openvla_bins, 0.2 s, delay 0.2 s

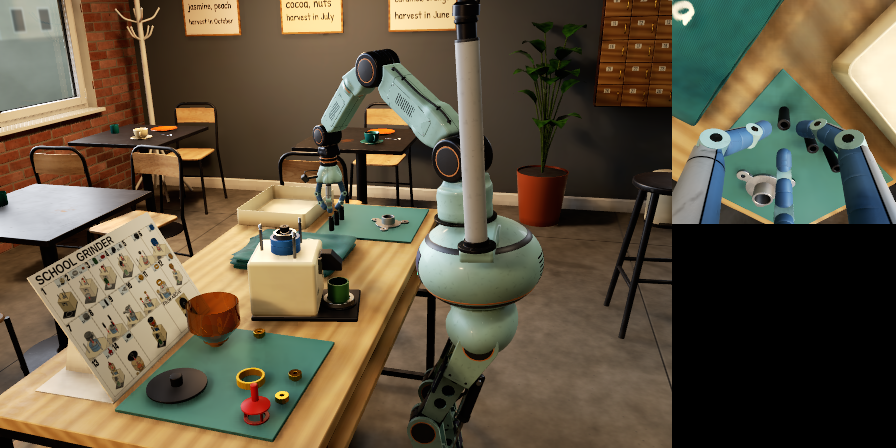R -19 -60 2139, 4 94 33, 8 -33 94, 32, tips 0 -24 146, 21 12 147, -21 12 147. Base. Camera 738, -3 -94 -33

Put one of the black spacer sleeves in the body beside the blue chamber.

129 141 132 128 128 128 58 128 128 128 128 128 128 128 128 128 128 128 128
